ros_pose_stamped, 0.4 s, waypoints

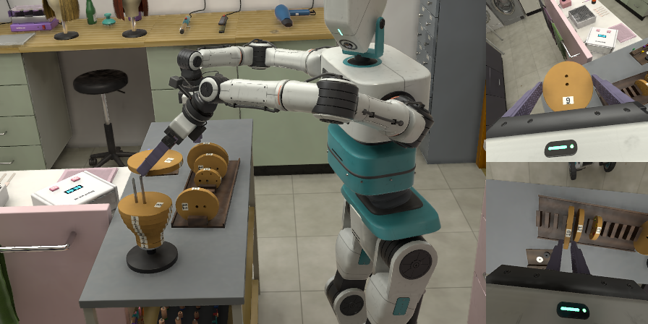R 481 -347 150, 0 0 -100, 32 95 0, 20. L 647 73 299, 59 -34 -73, -52 -86 -2, 125. Base. Camera 725 1531 994, -18 -88 -45, -97 23 -6
right_pose: {position: {x: 0.4809, y: -0.3470, z: 0.1497}, orientation: {x: -0.165, y: -0.986, z: 0.001, w: 0.001}}
right_gripper: {position: 0.0198}
left_pose: {position: {x: 0.6465, y: 0.0726, z: 0.2988}, orientation: {x: 0.896, y: -0.253, z: 0.354, w: 0.089}}
left_gripper: {position: 0.1248}
base: {forward: 0.0000, left: 0.0000, turn_left: 0.000}

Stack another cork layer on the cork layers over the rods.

right_pose: {position: {x: 0.4811, y: -0.3473, z: 0.1188}, orientation: {x: -0.165, y: -0.986, z: 0.001, w: 0.002}}
left_pose: {position: {x: 0.6862, y: 0.0667, z: 0.2863}, orientation: {x: 0.896, y: -0.256, z: 0.354, w: 0.078}}
left_gripper: {position: 0.1120}
